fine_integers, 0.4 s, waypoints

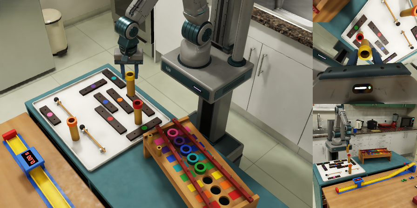R 460 12 274, 0 -1 -100, 76 -65 1, 41. Base. Camera 1128 944 1181, -48 -55 -68, -75 66 0
45963,1158,27408,28479,13063,-80,4081,0,0,0

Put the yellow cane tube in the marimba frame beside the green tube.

47539,16353,28843,28541,12945,-83,3082,-7,1,-1
